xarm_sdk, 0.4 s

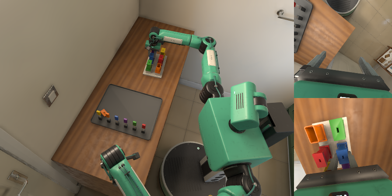R 335 -767 927, 1 1 -100, 94 -34 1, 31. L 617 119 1092, 0 0 -100, 0 100 0, 110. Base. Camera 558 350 2052, -11 -54 -84, -99 11 6
right.set_servo_cartesian([334.8, -766.6, 927.1, 179.6, -0.9, 70.1])
right.set_gripper_position(238)
left.set_servo_cartesian([616.6, 119.1, 1092.0, -180.0, -0.1, -180.0])
left.set_gripper_position(850)
base.move(0.0, 0.0, 0.0)

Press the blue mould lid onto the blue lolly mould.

right.set_servo_cartesian([335.3, -767.7, 939.5, 180.2, 0.8, 70.1])
right.set_gripper_position(0)
left.set_servo_cartesian([618.0, 116.1, 1091.9, -180.1, -0.1, -180.0])
base.move(0.0, 0.1, 0.0)
